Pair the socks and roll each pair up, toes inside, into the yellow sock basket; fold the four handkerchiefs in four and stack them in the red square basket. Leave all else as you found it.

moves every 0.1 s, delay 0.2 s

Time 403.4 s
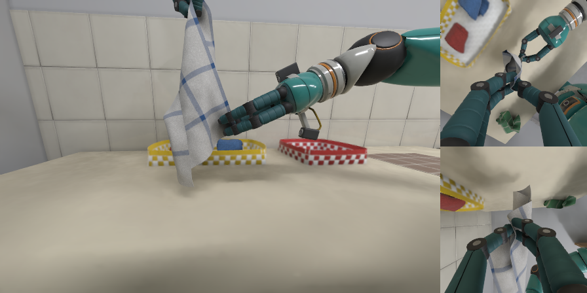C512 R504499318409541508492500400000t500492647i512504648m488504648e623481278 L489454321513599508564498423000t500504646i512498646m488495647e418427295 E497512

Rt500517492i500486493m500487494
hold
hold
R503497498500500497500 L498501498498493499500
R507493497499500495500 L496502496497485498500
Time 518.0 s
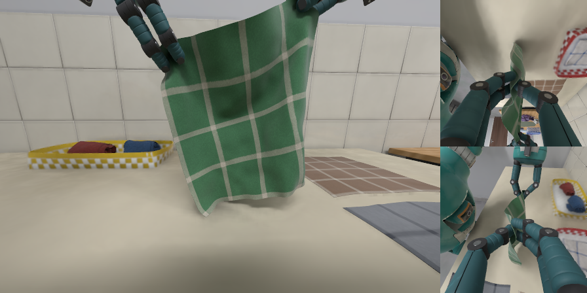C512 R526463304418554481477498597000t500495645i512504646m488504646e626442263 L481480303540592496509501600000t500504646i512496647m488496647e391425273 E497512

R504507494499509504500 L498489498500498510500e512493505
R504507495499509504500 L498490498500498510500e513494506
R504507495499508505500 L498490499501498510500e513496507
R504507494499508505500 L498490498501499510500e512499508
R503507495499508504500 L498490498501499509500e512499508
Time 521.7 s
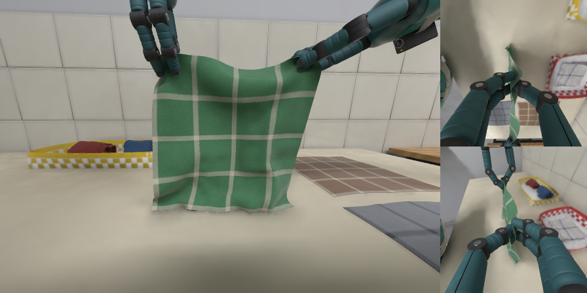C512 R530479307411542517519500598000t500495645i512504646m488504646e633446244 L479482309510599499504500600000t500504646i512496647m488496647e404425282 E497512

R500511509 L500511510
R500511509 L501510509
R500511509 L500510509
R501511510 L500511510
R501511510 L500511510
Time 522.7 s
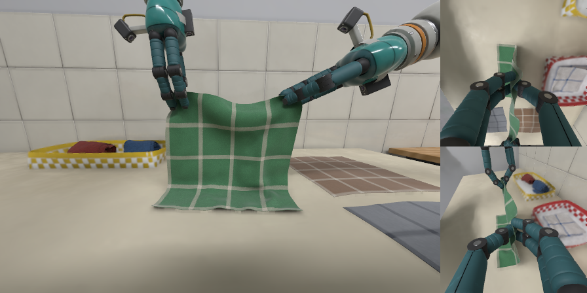C512 R530491318411542518520500598000t500495645i512504646m488504646e631449254 L479493320510600499504500600000t500504646i512496647m488496647e407431288 E497512

R501511509e499509508 L501510510
R501512509e498509509 L501511510
R500511510e498508509 L500511509
R500511510 L500510509
R501511509 L500511509
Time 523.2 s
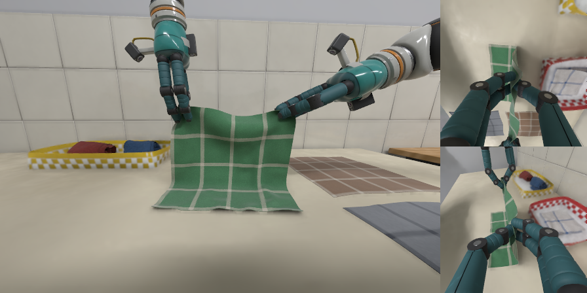C512 R530497323411542518520500598000t500495645i512504646m488504646e630452259 L479499325510600499504500600000t500504646i512496647m488496647e409434290 E497512

R500509508 L501510509
R500509507501500500500 L500509508501500500500
R500507504502500500500 L500507504502500500500
R500506501503500500500 L500506500503500500500
R500506498503500500500e502506498 L500505497504500500500
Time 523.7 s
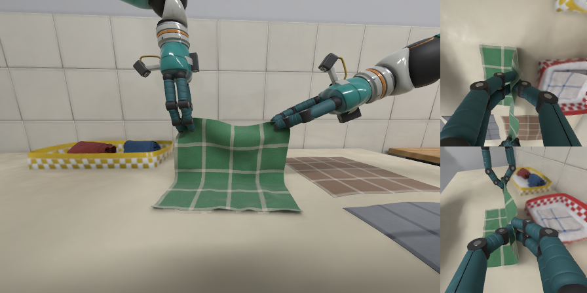C512 R533507332411542518520499598000t500495645i512504646m488504646e632460268 L482509334510600500504500600000t500504646i512496647m488496647e413442297 E497512

R500506495503500500500e503507496 L500506495504500499500
R500506493504500500500e503505495 L500506493503500499500
R500506492504500500500e503502494 L500506492503500500500
R500507492503500500500e503505495 L499507492503500500500
R500507492503500500500e503506495 L499507492503500500500
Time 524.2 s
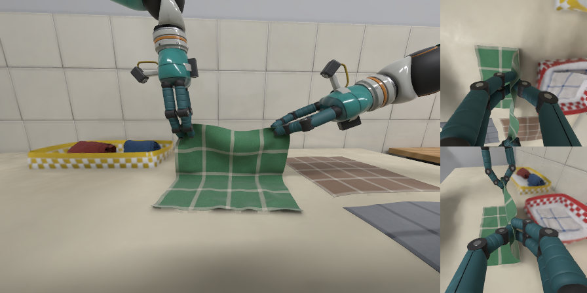C512 R530506326411541520519493598000t500495645i512504646m488504646e630458262 L480508328511599506504494600000t500504646i512496647m488496647e408437292 E497512

R500506492503500500500e503504494 L499506492503500500500
R499507491503500500500e502505496 L500508491503500500500
R499507492503500500500e503505495 L500507491503500500500
R500506493503500500500e503505495 L500506492503500500500
R500509492502500500500e503507495 L499510492502500500500
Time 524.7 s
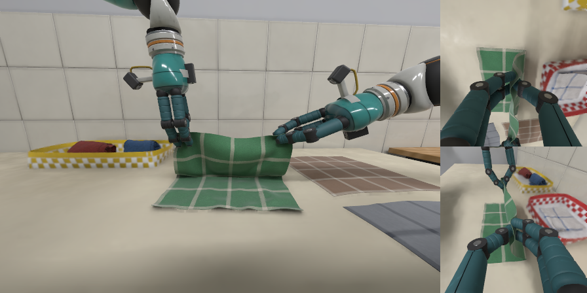C512 R530509322411540523519488597000t500495645i512504646m488504646e632460259 L479512324511599512504488599000t500504646i512496647m488496647e406437291 E497512

R500507492503500500500e503505494 L500507493503500500500
R500508492503500500500e502505495 L499508493
R500508493e502506496 L499508493502500500500
R500508494502500500500e501506497 L500507494
R500509494e502507497 L500508494502500500500
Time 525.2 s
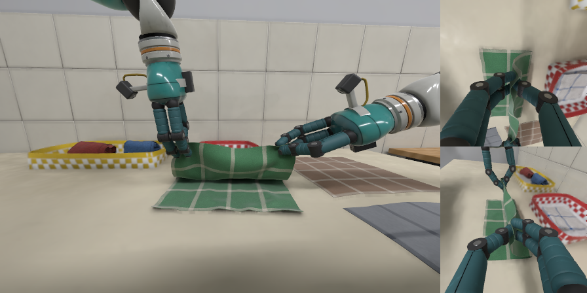C512 R533518322411539525519483597000t500495645i512504646m488504646e636468261 L482521324511598516504483599000t500504646i512496647m488496647e407442294 E497512

R500510494501500500500e502508497 L500510494
R500510494501500500500e502507498 L500510494501500500500
R499509494502500500500e502508497 L499510494501500500500
R499509494e502509496 L499508494502500500500e500500500
R500509494502500500500e502510495 L500508494
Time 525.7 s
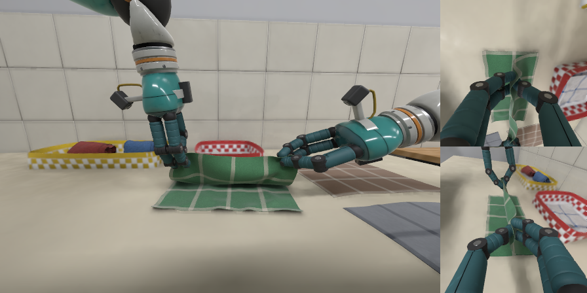C512 R530519315411538526520480596000t500495645i512504646m488504646e634467255 L479521317511598519504480598000t500504646i512496647m488496647e404439290 E497512

R500508495e502507496 L501508494502500500500
R500511494501500500500e501508497 L499511494
R500509494e501509496 L499508495502500500500
R500505496501500499500 L500505496
hold
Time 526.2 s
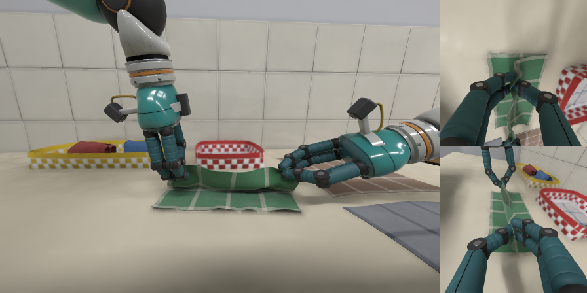C512 R530523312411537527519477595000t500495645i512504646m488504646e635472253 L479525313511597522504477597000t500504646i512496647m488496647e405440291 E497512

hold
hold
R499502499 L499502499
R499504498 L499505498
R498505498 L498506498
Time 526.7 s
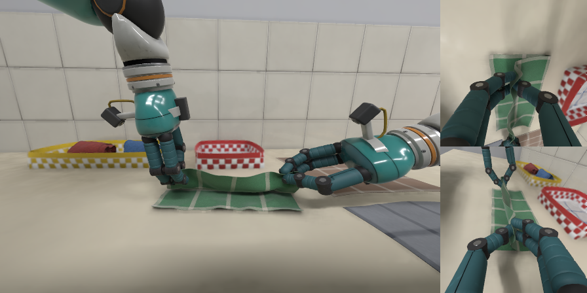C512 R530525311412538527519476595000t500495645i512504646m488504646e635473252 L479526312511597524504476597000t500504646i512496647m488496647e405440291 E497512

R499506497e500511497 L498505498
R499505497e501509496 L498505498
R499505497 L499505497
R498505498 L499505497
R498505498 L499506497
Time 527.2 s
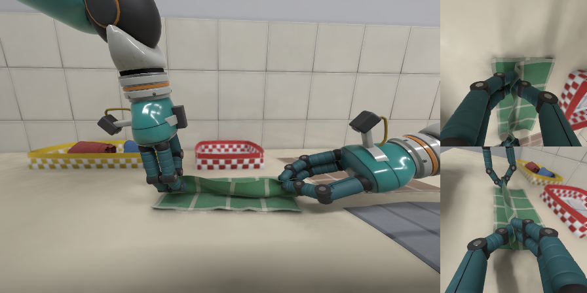C512 R529527309412538527519476595000t500495645i512504646m488504646e635476251 L478529311511597524504476597000t500504646i512496647m488496647e404442292 E497512

Rt500506496i500496497m500496497 Lt500492495i500506496m500506496
R500501499t500496499i500505499m500504499 Lt500503498i500497498m500497498
Rt500490500i500511500m500510500 Lt500511499i500490499m500490499
Rt500489501i500511501m500511501 Lt500513500i500489500m500489500
Li500491501
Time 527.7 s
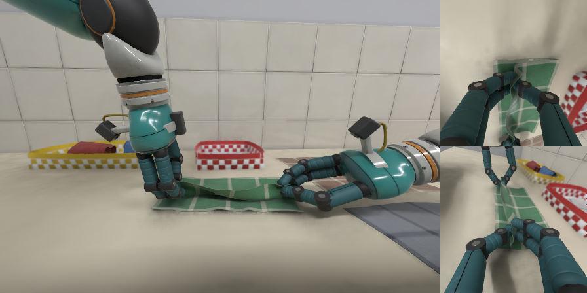C512 R531534313412538527519476595000t500493644i512506645m488506645e638482256 L480536315511597523504476597000t500505645i512494646m488494646e407448296 E497512

Rm500504501 Lt500504501i500496501m500496501
Rt500499500
hold
R500500497 L499500497499500500500
R500500494499500501500e502503494 L499501494
R500500493498500501500e502503494 L500501493499500500500
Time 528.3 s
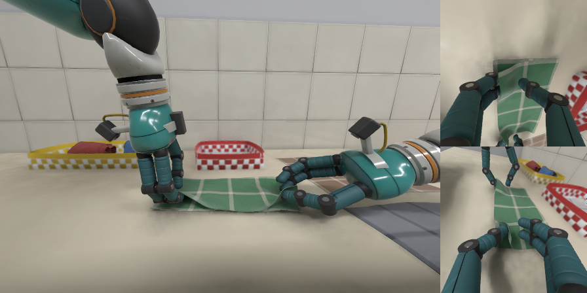C512 R531534313412538527519476595015t500484645i512515646m488515647e638482256 L480536315511597523504476597015t500516646i512484647m488484647e407447296 E497512

R500500493498500500500e501501496 L500501493498500500500
R500500493e500500497 L500500493498500500500
R499500493499500500500e501500496 L499500493498500500500
R500500493498500500500e501500496 L500500493
R500500493498500500500 L500501493498500500500
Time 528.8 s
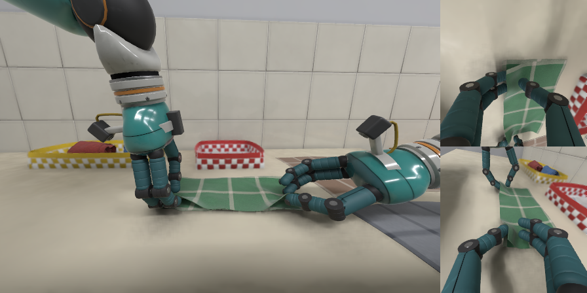C512 R528529305411538526519478596015t500484645i512515646m488515647e636478249 L477531307511597521504479598015t500516646i512485647m488484647e404443292 E497512

R500501493498500500500 L500501493
R499500493 L499500493499500500500
R499500493498500500500e501501496 L499500493498500500500
R500499493t500499500i500501500m500501500 L500500493t500501500i500499500m500499500
R500495495498500500500 L500496495498500500500
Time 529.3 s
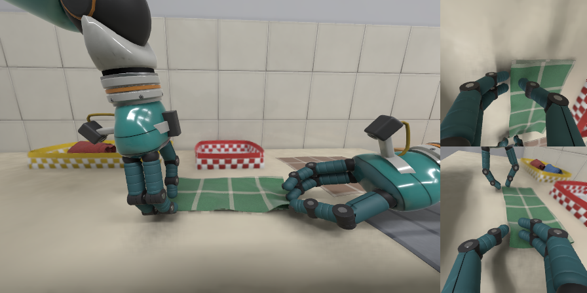C512 R528529301411539525519482596015t500484645i512515646m488515647e636477247 L477531303511598518504482598015t500516646i512485647m488485647e404443292 E497512

R500491498497500500500t500497500i500503500m500503500 L500491497497500500500t500503500i500497500m500497500
R500489499497500500500 L500489499497500500500
R500489499497500500500t500496500i500504500m500503500e500495498 L500489500497500500500t500503500i500497500m500497500
R500489499497500501500e501495497 L500488500497500500500
R500490499497500501500e501494498 L500489499497500500500t500502500
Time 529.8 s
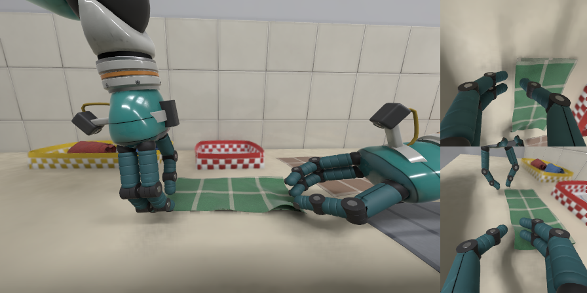C512 R528526299412540523519486597020t500481645i512518646m488518647e637474246 L477528301511599513504486599020t500519646i512482647m488482647e403441290 E497512

R500494499m500501500e500494500 L500494499
Re500498500 L500498499499500500500
R500499500500500500500
hold
R499500501500499499500m500501500 L501500501500501500500t500501500i500499500m500499500
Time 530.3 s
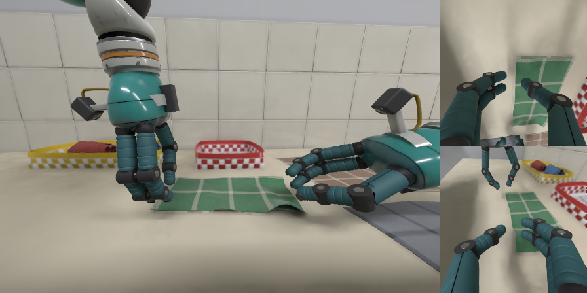C512 R528522298411540522519490598024t500479645i512520646m488520647e637471245 L477524300511599510504490599024t500521646i512481647m488481647e402439289 E497512

R497498502502496496500 L503499506499507501500e505498502
R496496504505492492500t500499500i500501500m500502500 L506497512498513501500t500501500i500498500m500498500e507498503
R496495505506489489500 L508495515499515501500
R495495506506489488500t500498500i500502500 L508495515499516501500t500501500i500498500m500498500
R495494506505489489500 L508495515499516501500t500501500
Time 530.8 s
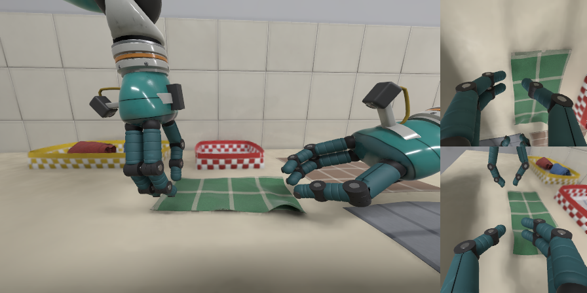C512 R527521299413547517510484598025t500478645i512521646m488521647e636468249 L479523303511599507516491598026t500522646i512479647m488479647e403439290 E497512

R495494505505489489500t500498500i500502500m500501500 L508496515498516500500t500502500i500498500m500498500
R496495505506490489500 L508496514498516500500
R495495505506490489500t500498500m500502500 L507495514499516501500t500502500
R494495505506489489500t500499500i500501500 L508495515499516501500
R494495505506489489500t500499500i500502500m500502500 L508495515499516501500i500499500m500499500
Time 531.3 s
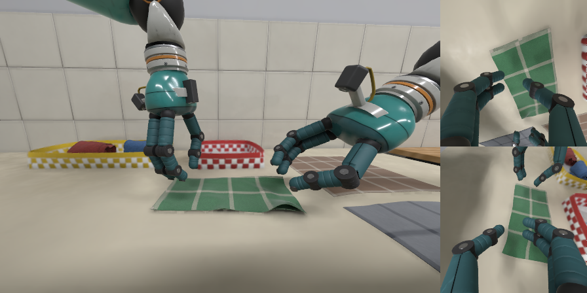C512 R525519302422563506487474596030t500476645i512523647m488522647e633468258 L483521311511599501544495589030t500524646i512477647m488477647e407441293 E497512

R495494506506490489500t500499500 L508496515499516501500t500501500
R495494505506490489500t500498500i500502500m500502500 L508496514499516501500t500502500i500498500m500498500
R494495504506489489500 L508496514499516500500e514503506
R494496504505489489500i500501500 L508496514499516500500i500498500m500498500e514501505
R493496504505489489500t500499500i500501500 L508497513499516501500
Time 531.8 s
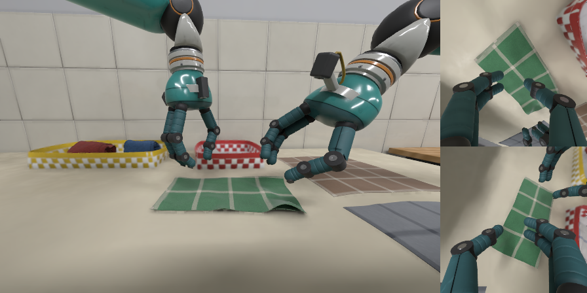C512 R522516304436577500462469587034t500474645i512525647m488525647e627471270 L487518319508600495569497572034t500526646i512476647m488476647e414443296 E497512

R492497503506490489500 L508498511499515501500
R493499502505491491500 L506499508499512501500
R494501501504492493500i500501500m500501500 L505500505500508500500t500501500
R495501501503492495500 L505501503500506500500
R494501501503492495500t500499500i500501500m500502500 L504501503500505500500t500501500i500499500m500499500
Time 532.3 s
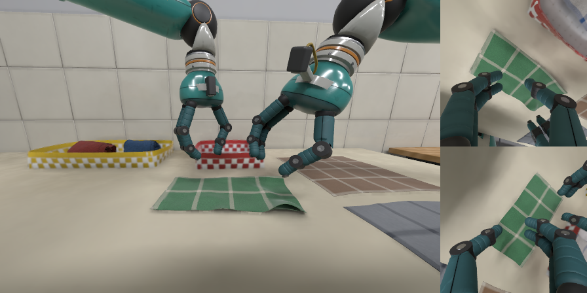C512 R519515306452588497441470575036t500473645i512526647m488525647e618473282 L491517325505599491585500552036t500527646i512474647m488474647e421445299 E497512

R494502500503492495500 L504502503500505500500
R494502500503493495500 L504502502500506500500
R494502500504493495500 L504502502500506500500m500499499
R494502500504493495500t500499500i500501500 L504502502500506500500t500501499i500499499
R493502500503492495500 L505503502500506500500t500501500
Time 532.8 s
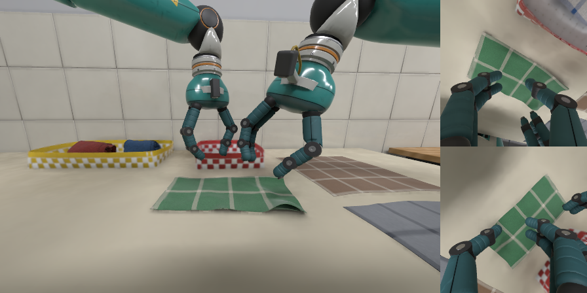C512 R516516306461592497429472564038t500472645i512527647m488527647e611474289 L493518326505599491590500543038t500528646i512473647m488473647e424446300 E497512

R493503500503492495500t500499500i500501500 L505503502500506500500i500499500m500499500
R493503500503493495500 L504503501500505500500t500501500i500499500
R494503500503493495500 L504503501500505500500
R494502500504492495500 L504503502500506500500
R494502500504492495500t500499500i500501500m500501499 L504502502500506500500t500501500i500499500m500499500
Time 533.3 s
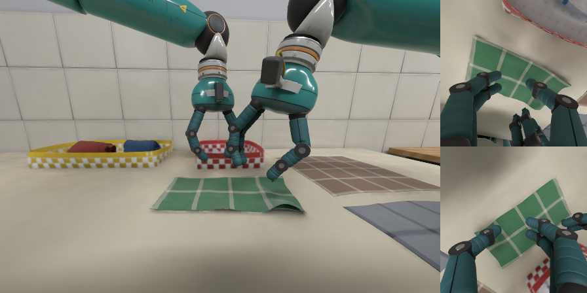C512 R513518306470595497418476552040t500471645i512528647m488527647e604474295 L496519327503599490594500533040t500529646i512472647m488472646e427448301 E497512

R493503500503493495500 L504502502500506500500
R493503500503493495500 L504503502500506500500
R493503499503492495500m500501500 L505503501500506500500m500499500
R493503499504492495500t500499500i500501500m500501500 L505503501500506500500t500501500i500499500m500499500
R494502500504493495500 L504502502500506500500
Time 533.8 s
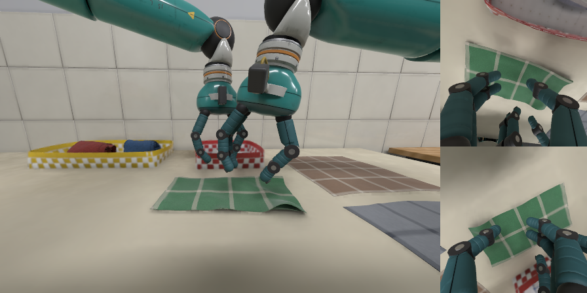C512 R510519306480598500410481538041t500470645i512529647m488528646e596474300 L498521328502599489598500522041t500530645i512472647m488472646e430450302 E497512

R494502500503493495500t500499500i500501500m500502500 L504502502500505500500t500501500i500499500m500499500
R493503500503492495500i500501500 L504503501500505500500i500499500m500499500
R494503500503492495500 L504504501500506500500
R494503500503492495500 L504503502500506500500
R494503500504493495500t500499500i500501500 L504502502500506500500t500501500i500499500m500499500
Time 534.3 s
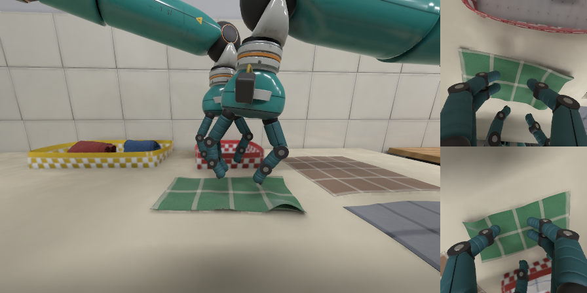C512 R506521306489599504404488524043t500469645i512530647m488530646e588473304 L500522329501599489599500512043t500531645i512471647m488471646e434451303 E497512

R494503499504493495500 L503503501500506500500
R495503499503492495500t500499500i500501500m500501500 L503503501500506500500t500501500i500499500m500499500
R495504500503492495500 L503503501500506500500t500501500m500499500
R496504500503493495500 L503504501500505500500
R496505500502496497500 L503506501500503500500
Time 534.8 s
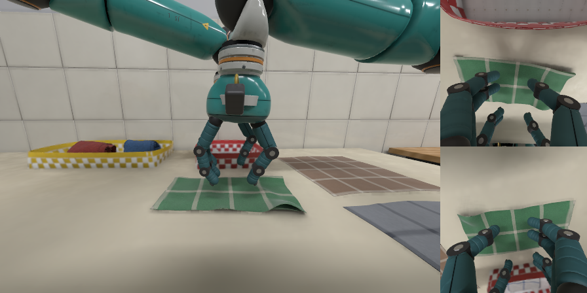C512 R504522306497600509400496509045t500468645i512530647m488531646e580472306 L502524329500599489600500500045t500532645i512470647m488470646e436453303 E497512

R496508500 L502508501
R498509500 L502509501
R499510499 L501510501
R499510499 L500510500
R499509500 L500509500
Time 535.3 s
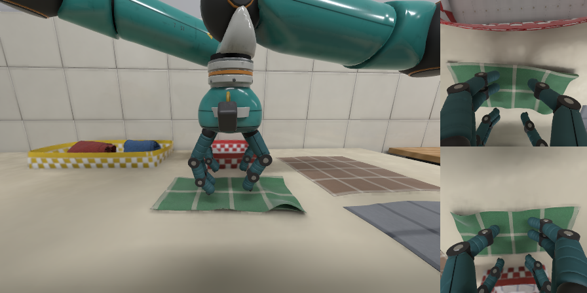C512 R502526306500599511400500504045t500468645i512531647m488531646e576473307 L503527330499599489600500496046t500532645i512469647m488469646e438455304 E497512

R500506500 L500505500
L500502500
hold
hold
hold
R502501501501499500500 L501501499
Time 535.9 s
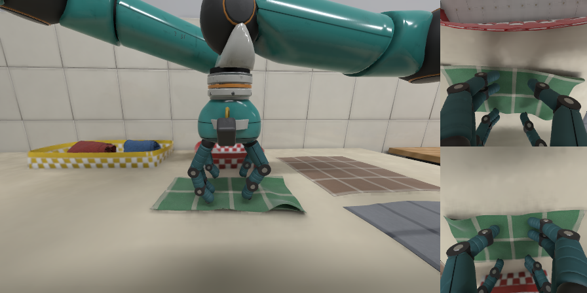C512 R502529306500599511400500504045t500468645i512531647m488531646e576476307 L503531330499599489600500497046t500532645i512469647m488469646e439457304 E497512

R503502501501498500500 L502503499499499500500
R503503501501498500500 L502504499499498500500
R503504501501498500500 L502503499499498500500
R502504501 L501503499
R501503501 L500503500
R500503500 L500503500
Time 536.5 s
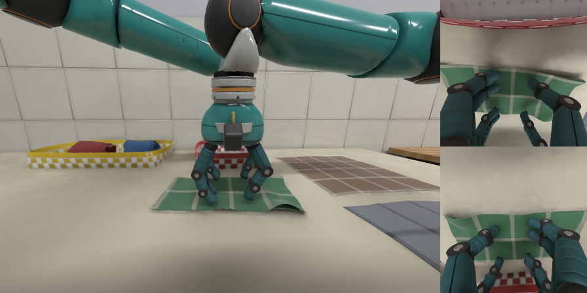C512 R503530307500599513400500501045t500468645i512531647m488531646e577476307 L504532329499599487600500499046t500532645i512469647m488469646e439458304 E497512

R500504500 L500503500
R500504500e499498500 L500504500
R500504500 L500504500
R500500500e500502500 L500500500
hold
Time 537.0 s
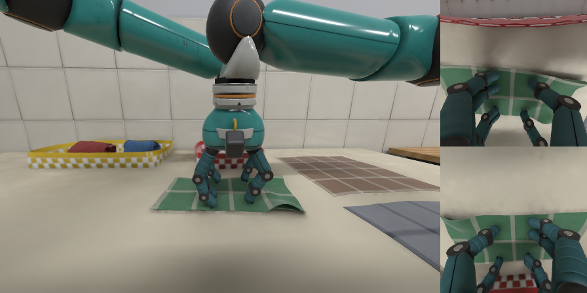C512 R503532307500599513400499501045t500468645i512530646m488531646e578476307 L504533329499599487600500499046t500532645i512469646m488469646e440459304 E497512

Ri500502500 Li500499501
Ri500501500
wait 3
R500501500i500501501 L500502500
R500503500
R500504500
Ri500502501 L500503500
hold
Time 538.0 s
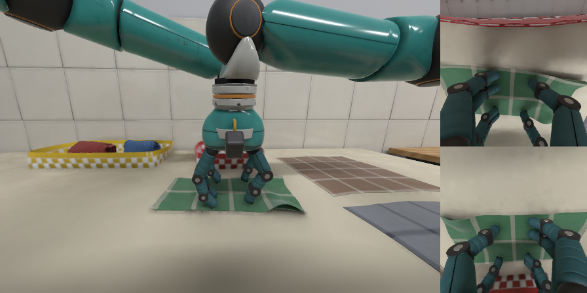C512 R503532307500599513400499501045t500468645i512530646m488531646e578477307 L504533329499599487600500499046t500532645i512469647m488469646e440459304 E497512

hold
Ri500503501 L500503500
R501503500
hold
Rt500505500i500496501m500496500 Lt500495500i500505500m500505500
hold
Rm500496500 L500503500t500495500
Ri500498500m500499500 Li500502500
Rt500506499i500495499m500496500 Lt500492498i500506499m500505499
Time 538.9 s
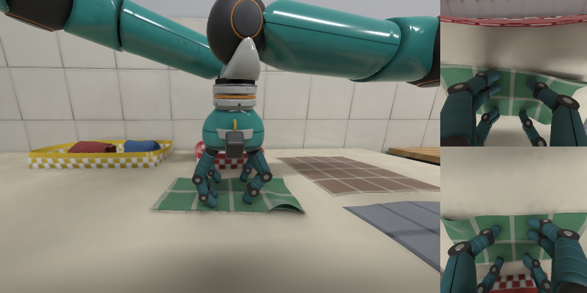C512 R503532307499599513400499501040t500472645i512529647m488529646e578477307 L504533329499599488600501499040t500529645i512471646m488472646e440459304 E497512

Rt500511497i500491498m500492498 Lt500488496i500510498m500509498
Rt500513496i500489498m500490498 L500503500t500489497
Rt500508498i500492499m500493499 Lt500495499i500505500m500505499
R501502501t500502500i500496500m500497500 L500502500t500500501m500502500
R501503501t500498502i500499501m500500501 Lt500502502i500499502m500500501
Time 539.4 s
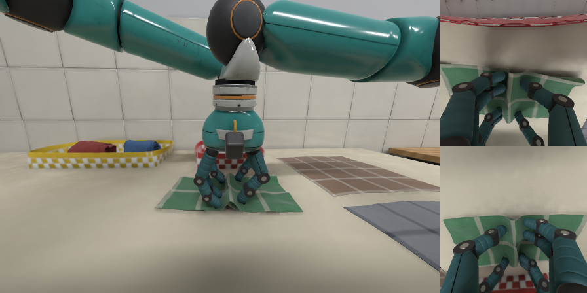C512 R503532307499599513400499501022t500482643i512521645m488521645e578477307 L504534329499599487600501499020t500517643i512480644m488481645e440460304 E497512

Ri500501502 L501503500t500503502m500499501
Rt500498502m500501501
Rt500498501i500502502
Lm500499501
Lt500498500i500500501m500501500
Rt500498501 Lt500495498i500503500m500504499
Rt500502501i500499502m500496501 L500503500t500491497i500506499m500508498
Lt500491497i500507499m500508498
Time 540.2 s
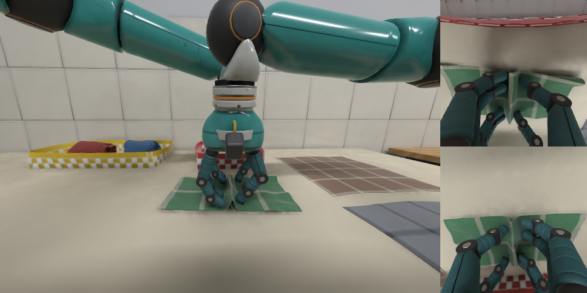C512 R503533307499599513400499501018t500483644i512517645m488519646e578477307 L504534329499599488600501499019t500518645i512482645m488481646e440460304 E497512

Ri500498502 Lt500493497i500506499m500507498
Rt500499500i500502501m500499500 Lt500494499i500505500m500505499
R501504500t500505499i500498500m500496499 L500503500t500495499i500505500m500504499
R501503500t500510496i500495498m500492497 Lm500504499
Rt500513495i500492498m500490496 Lt500495498i500506499m500504499
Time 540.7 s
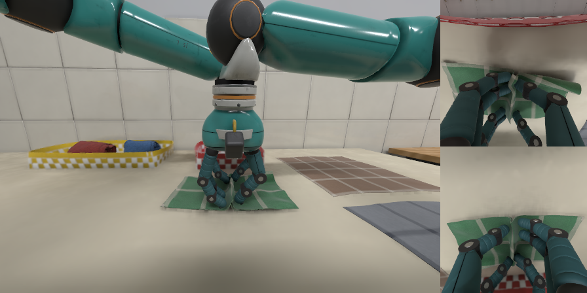C512 R503532307499599513400499501014t500484645i512515646m488516647e578477307 L504534329499599488600500499004t500509642i512488644m488490644e440460304 E497512

R501503500i500493498m500492497 Lm500504499
Rt500504499i500496500m500496499 Lt500496499
R501503500t500501500i500499501m500498500 Lt500497499i500502500m500502500
Rt500500501i500500501m500499500 Lt500498500
Rt500499501i500501501m500500501 Lt500499500m500501500
Rt500502499i500498500m500498499 Lt500495499i500504500m500504499
Rt500507497i500495499m500494498 Lt500494498m500505499
Rt500508497 Li500505499
Ri500495499m500494498 Lt500493497m500506498
Li500506499
hold
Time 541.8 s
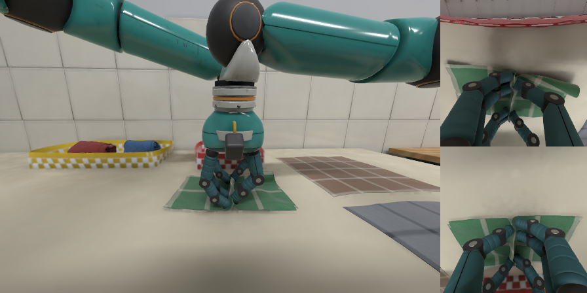C512 R503533307499599513400499501000t500493643i512509644m488509645e578477307 L504534329499599488600500499000t500508643i512491644m488492645e440460304 E497512

Ri500494499m500493498
Rt500508497
Rm500493497
R501502500 L500503500
R501497500500501499500t500509496i500494498m500493497 L500498500
R501491500i500493498 L500493499499501500500
R500487500m500493497 L500488500t500492497m500506498
R500485500 L500486500i500505498
R500486500 L500486500499500500500
R500487500 L500487500i500506498m500507498
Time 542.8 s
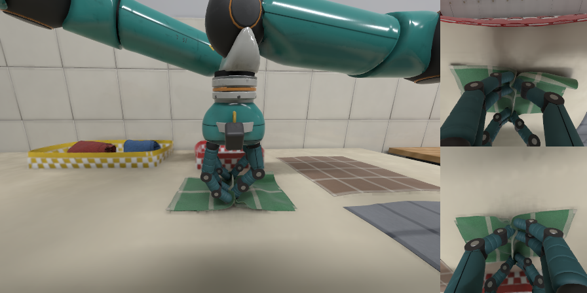C512 R504529307500599513400500502000t500494643i512508645m488508645e577475307 L504531329499599487600500498000t500507643i512492645m488492645e439458304 E497512

R500487501 L500487500t500492497
R500486500501500500500 L500486500
R500486500t500508496 L500486500m500507497
R500486500 L500486500499499500500t500491496i500507497
R500485501500499499500 L500485501
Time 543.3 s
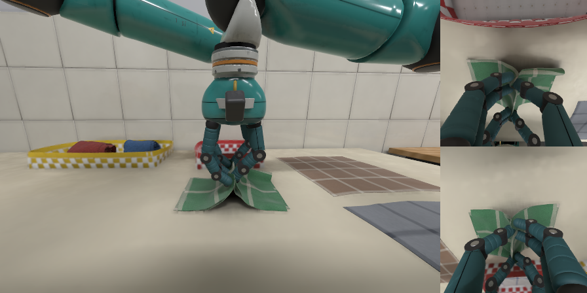C512 R504522307500599514400500502000t500494643i512508645m488507645e577471307 L504524329499599486600500498000t500507644i512492645m488493645e439455303 E497512

R500484500 L500485501500499500500
R500484500500498500500 L499485500500498500500m500507497
R500484500 L499484500
R501484500500498500500 L499483501500498500500
R501484500500498500500 L499484500500498500500
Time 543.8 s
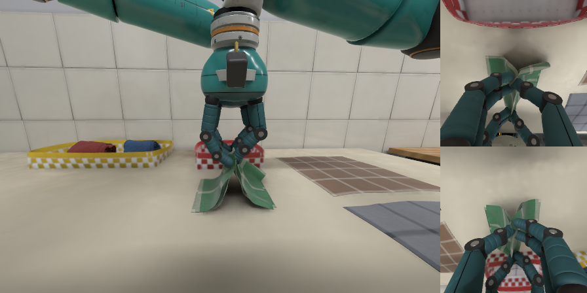C512 R504514307501599514400501500000t500494643i512508645m488507645e577466307 L504516329500599486600500500000t500506644i512492645m488493645e439451303 E497512

R501484501500498500500e502481498 L499484500500498500500
R501484501500498500500e503476497 L500484500499498500500
R501484501500498500500e502480497 L500484501499498500500
R501485500500497500500 L499485501500497500500
R501485501500496500500 L498486501500496500500
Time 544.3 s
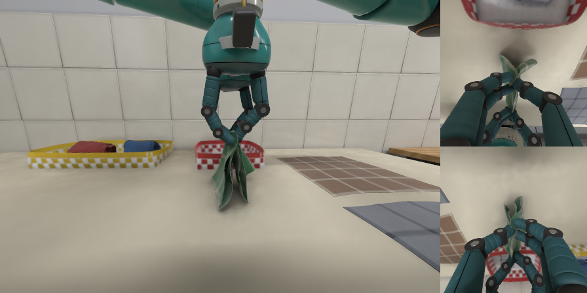C512 R504505307500599514400500497000t500494643i512508645m488507645e578458306 L503507329501599485600500504000t500506644i512492645m488493645e438446302 E497512

R502487502500495500500 L497488501500495500500
R503489503501492499500 L497489502500492499500
R504491504501490499500 L496491503500490499500
R505493505500488499500 L495493503500488499500
R506495506500487499500 L495494504500487499500
